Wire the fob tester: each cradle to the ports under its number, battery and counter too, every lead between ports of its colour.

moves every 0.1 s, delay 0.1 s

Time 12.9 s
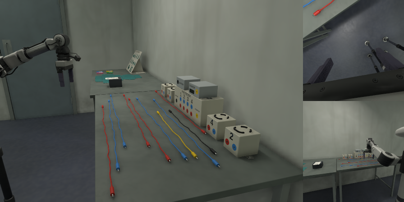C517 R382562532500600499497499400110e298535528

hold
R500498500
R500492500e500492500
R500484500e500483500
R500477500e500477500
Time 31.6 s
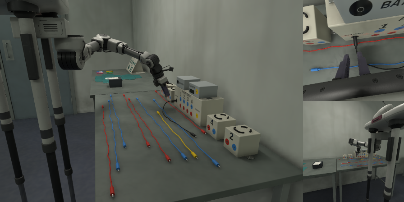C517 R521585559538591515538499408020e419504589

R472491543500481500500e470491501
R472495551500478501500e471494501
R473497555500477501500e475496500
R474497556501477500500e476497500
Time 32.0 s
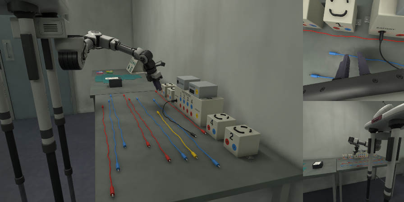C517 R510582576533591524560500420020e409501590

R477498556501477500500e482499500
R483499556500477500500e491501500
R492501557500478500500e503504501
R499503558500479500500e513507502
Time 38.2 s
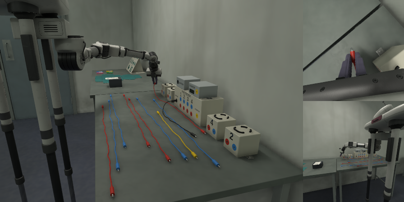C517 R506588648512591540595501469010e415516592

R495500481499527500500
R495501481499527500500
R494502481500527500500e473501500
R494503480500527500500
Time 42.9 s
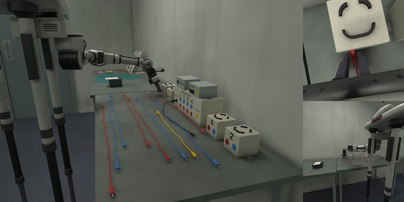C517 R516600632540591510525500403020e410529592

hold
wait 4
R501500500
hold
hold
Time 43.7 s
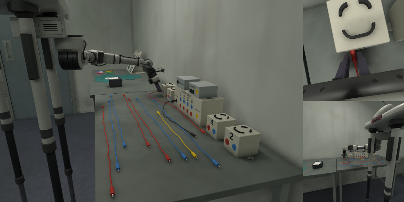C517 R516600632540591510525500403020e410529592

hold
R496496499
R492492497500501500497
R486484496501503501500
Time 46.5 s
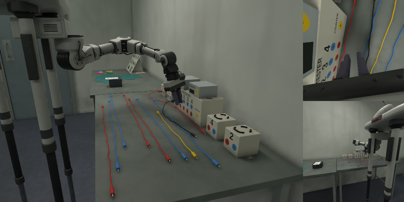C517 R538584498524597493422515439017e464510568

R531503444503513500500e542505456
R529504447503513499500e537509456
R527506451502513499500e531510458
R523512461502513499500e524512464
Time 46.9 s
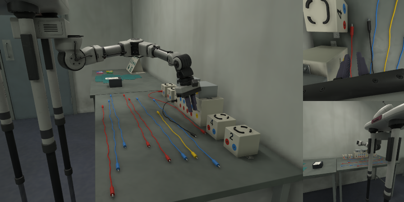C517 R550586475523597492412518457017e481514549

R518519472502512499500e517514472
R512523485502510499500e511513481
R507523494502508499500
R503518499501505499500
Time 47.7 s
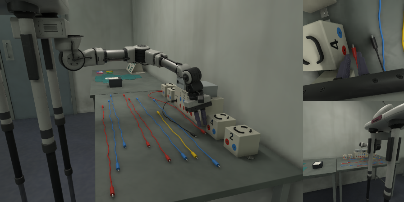C517 R556599467523597492405521475017e486522540

hold
R500501500501500500500
R500503499502500500500
R500504498503500500500
R501505499503499500500
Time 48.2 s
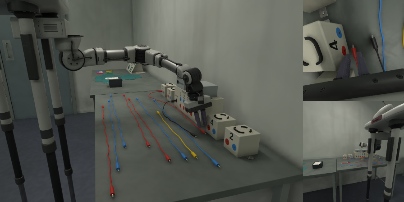C517 R556599466523597493405521475017e486522539

R501506500503499500500
R501506499504500499500
R500505498504500499500
R500505499503500500500
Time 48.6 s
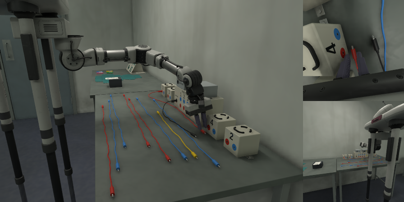C517 R556602466524597499406523476017e488522535

R501506500
R501506500
R502505500
R502505501
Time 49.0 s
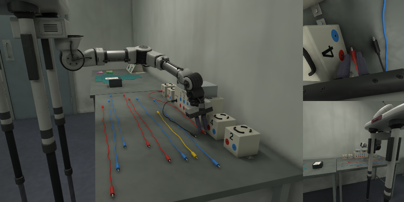C517 R557604466524597501406523476017e488523534

R501506501
R500499500
hold
hold
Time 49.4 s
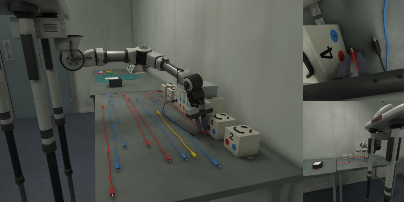C517 R557604466524597501406523476017e488523534

hold
hold
hold
R500500500500500500483
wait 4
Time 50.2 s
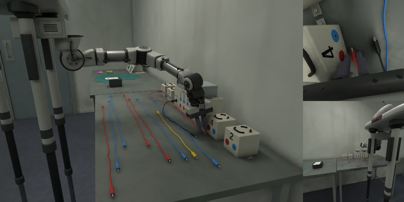C517 R557604466524597501406523476012e488523534

hold
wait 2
R500500500500500500517
hold
hold
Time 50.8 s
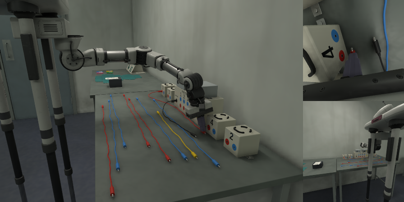C517 R557604466524597501406523476000e488523534

hold
hold
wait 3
R498497500
R496494500
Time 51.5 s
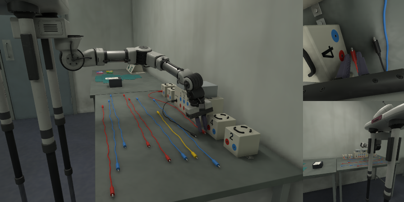C517 R557604466524597501406523476017e488523534

R495489500497497500500
R493487500494494500500
R493488502490490500500
R493490504486487499503
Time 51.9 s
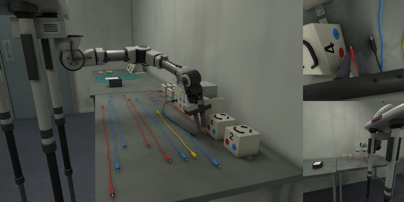C517 R555600466524597498407522471017e487522537

R493492507483484498500e483506533
R493493507482483497500e480507534
R496495507482482495500e479511532
R499498508483482494500e479516529
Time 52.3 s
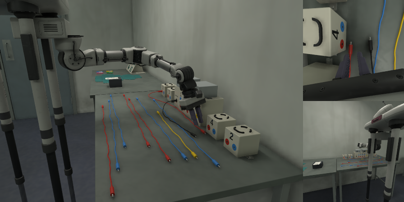C517 R551596469530593479419514444020e478526553

R503501510484481493500e479518526
R506504511484481492500
R507505511485481490500
R507504510487483490500
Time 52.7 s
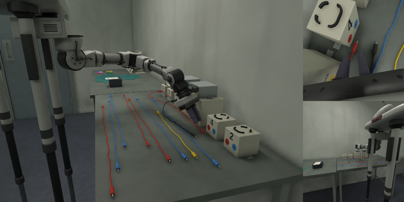C517 R553597473548582468439505421020e469536563

R505502508490487492500
R503502505494491495500
R502501502497495497500
hold
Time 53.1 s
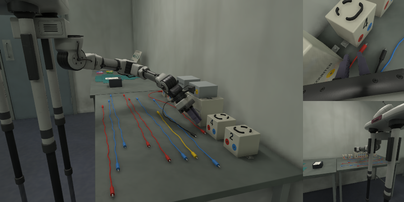C517 R555598475561572468454500411020e464545566

hold
hold
R501503499500499500500
R503505497
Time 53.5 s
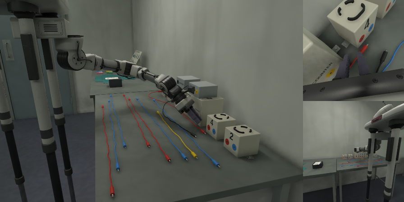C517 R555598475562572468455499411020e464546566

R504507495500498500500
R505507495500497500500
R504506496500497500500
R503505496
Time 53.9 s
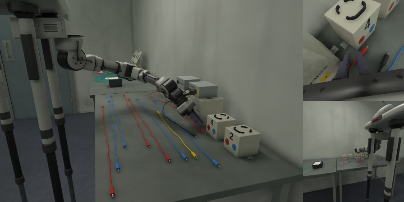C517 R557601473563572471458499409020e466548563

R502503497500499500500
hold
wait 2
R500501501
R500503500e501498500
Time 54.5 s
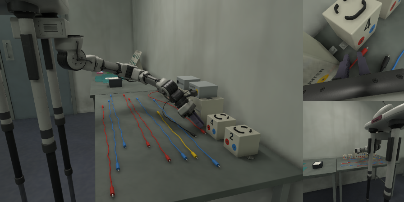C517 R557602472563572471459499409020e467549562

R500505500
R500506500
R500506500
R500506500
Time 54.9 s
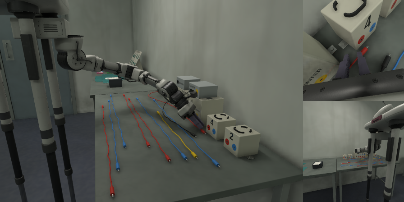C517 R557604473563572471459499409020e467550562

R500506500
R500500500
hold
hold
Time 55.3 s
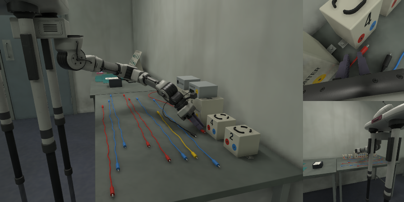C517 R557604473563572471459499409020e466550562

hold
hold
hold
R500500500500500500480
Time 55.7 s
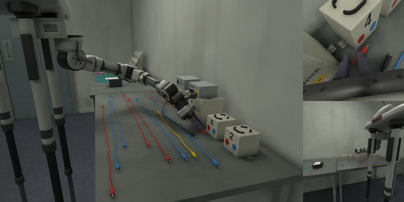C517 R557604473563572471459499409020e467550562

hold
hold
hold
hold
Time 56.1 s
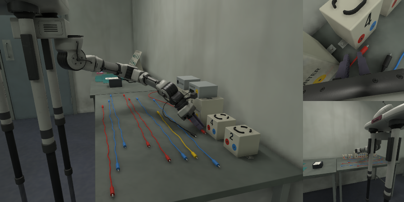C517 R557604473563572471459499409015e467550562

hold
hold
hold
R500498500
R499495500
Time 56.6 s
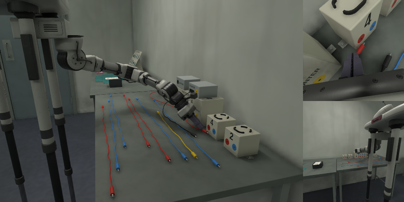C517 R557604472563572471459499409003e467550562

R496493501
R492492503
R485492504
R479494506
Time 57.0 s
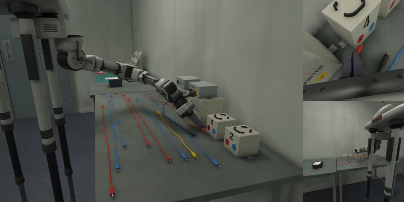C517 R555601473563572471459499409003e464549564

R476499506e486500513
R477503506
R482506505
R488508503
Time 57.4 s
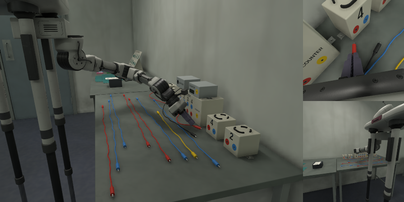C517 R546601476563572471459499409003e460550568

R495508502
R498506500500500500518
R500504500
hold
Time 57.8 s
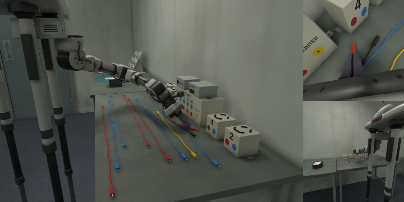C517 R543604476563572471459499409003e457552569

R500500500
hold
hold
hold
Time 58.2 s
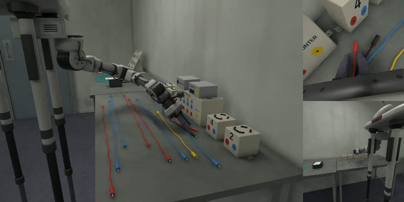C517 R543604476563572471459499409021e457552569

hold
hold
R500497500
R500493500500502501500
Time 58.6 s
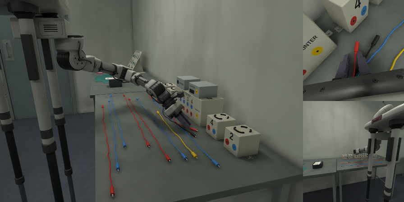C517 R543604476563572471459499409021e457552569

R501491499502506502500
R502490497503510504500
R503492496505515506500
R504495495507519507500e518458495
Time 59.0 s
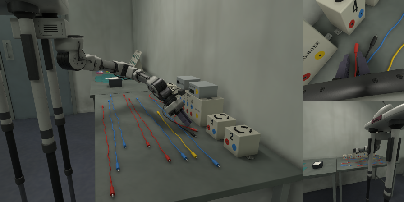C517 R543600476557575467449500414021e461542570

R504497495508521507500
R503497495508521507500
R503498494509521507500
R503498494510521506500
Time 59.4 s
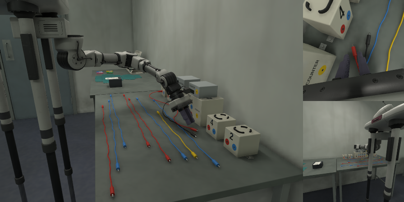C517 R545599474540583462428503430021e467530566

R502498494509521505500
R502498496509519503500
R502498497507514502500
R501499498505509501500e508494491
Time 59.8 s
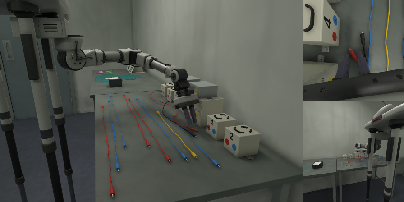C517 R546598472523591465411506455021e474526559

R500500499502505501500
hold
R500500500500500500500
hold
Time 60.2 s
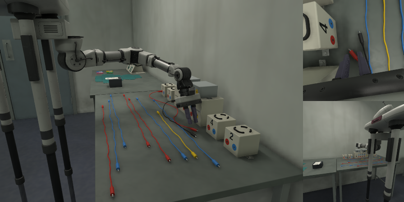C517 R546598472519592467407506464021e476525557

hold
R501500500500496500500
R501501500499491501500
R501503500498485501500
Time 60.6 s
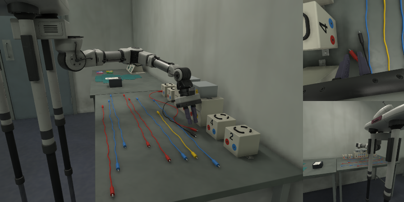C517 R546598472520592467408506462021e476525557

R502504500497480501500
R502504500496477501500e500496501
R502505500496477501500e501497500
R501508500497481500500e501500500
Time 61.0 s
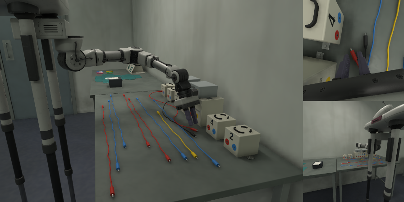C517 R547599471527592470422502438021e476524557

R501512499498487500500
R501513500498493500500
R500513500
R500510501
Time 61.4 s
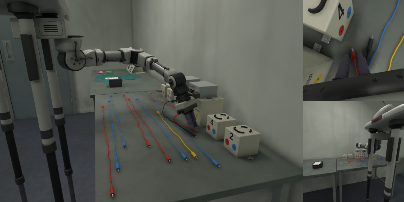C517 R548604471532591473436500423021e476526557

R500506500500500500479
hold
hold
hold
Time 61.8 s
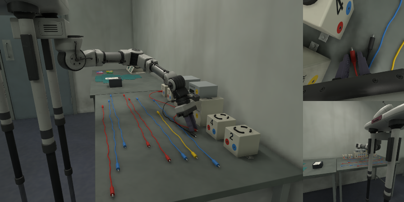C517 R548606472533590473437499423011e476528557

hold
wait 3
R500497499
R500490499501499500500
R500480500e500485501
